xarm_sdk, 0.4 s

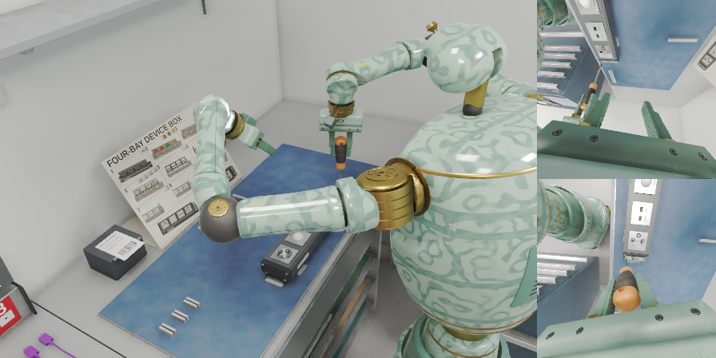R 430 53 229, 0 0 -100, 72 69 0, 33. L 512 254 285, 12 -67 -73, 98 17 0, 55. Base. Camera -416 778 904, 72 -41 -56, -54 -84 -8
right.set_servo_cartesian([430.2, 52.5, 228.8, -179.9, 0.0, 133.7])
right.set_gripper_position(253)
left.set_servo_cartesian([511.9, 254.4, 284.8, -179.7, 42.7, 100.2])
left.set_gripper_position(428)
base.move(0.0, 0.0, 0.0)

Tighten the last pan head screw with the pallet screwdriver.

right.set_servo_cartesian([429.6, 51.1, 212.9, -180.3, 0.3, 119.0])
right.set_gripper_position(0)
left.set_servo_cartesian([511.8, 254.5, 284.8, -179.7, 42.7, 100.2])
base.move(-0.1, 0.0, 0.0)
